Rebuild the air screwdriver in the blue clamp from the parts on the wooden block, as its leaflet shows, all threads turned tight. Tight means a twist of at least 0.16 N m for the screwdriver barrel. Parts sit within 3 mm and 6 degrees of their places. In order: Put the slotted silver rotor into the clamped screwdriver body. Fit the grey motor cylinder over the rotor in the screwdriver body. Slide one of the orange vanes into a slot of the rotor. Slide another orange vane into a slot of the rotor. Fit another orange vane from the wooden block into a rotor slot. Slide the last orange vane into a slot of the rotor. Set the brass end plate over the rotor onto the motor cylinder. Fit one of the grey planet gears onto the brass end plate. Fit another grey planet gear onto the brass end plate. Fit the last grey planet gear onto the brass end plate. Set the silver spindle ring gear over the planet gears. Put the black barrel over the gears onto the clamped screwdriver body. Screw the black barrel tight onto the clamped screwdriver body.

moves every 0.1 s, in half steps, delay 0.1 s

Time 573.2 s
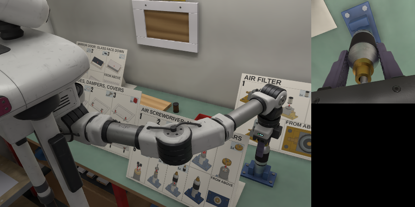C533 R580674422501600500572500569044e501618378

R500500500501608499500
R500500500501606499500
R500500500501606499500
R500500500501608499500
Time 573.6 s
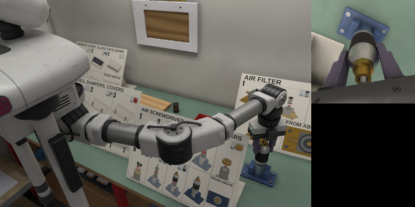C533 R580674422500600500600500499044e501618378

R500500500501608499500
R500500500501608499500
R499500501501608499500e498504496
R499500501500608500500
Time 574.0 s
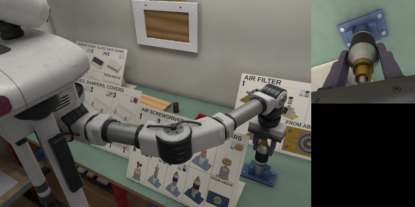C533 R581674422501600500570500429044e501617378

R499500501500606500500
R499500501500606500500
R499500501500606500500
R499502501500608500500
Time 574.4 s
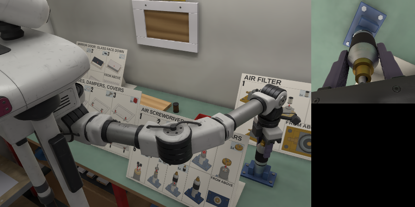C533 R581674421501600500501500400044e501617378

R499502501500608500500
R499502501500608500500
R497502503500606500500e499502499
R497502503500606500500
